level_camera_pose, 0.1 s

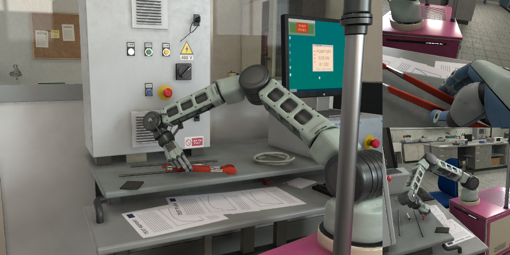R -15 358 1312, 51 85 13, 17 5 -98, 22, tips 13 21 104, 20 57 105, 5 55 105, -8 34 49, -18 34 44. Camera 1099, 0 16 99, 100 0 0
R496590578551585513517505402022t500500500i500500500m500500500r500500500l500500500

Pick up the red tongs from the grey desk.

R501584574555581519527505404007t501507498i499496499m500497499r500501498
